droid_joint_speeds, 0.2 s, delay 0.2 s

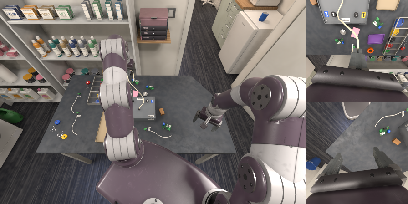R joints -22 29 14 111 0 26 22, 397 -52 287, 0 0 -100, 0 100 0, 94. L joints 38 50 10 67 1 44 -17, 492 530 302, 12 9 -99, -37 93 4, 2. Torso joints 884. Base. Camera 4 39 947, 48 28 -83, 51 -86 0

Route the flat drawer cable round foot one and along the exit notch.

[0.00, 0.00, 0.00, 0.00, 0.00, 0.00, 0.00, 0.00, 0.16, 0.49, 0.05, -0.40, -0.40, -0.53, 1.52, 0.96, 0.000, 0.000, 0.000, 0.00]
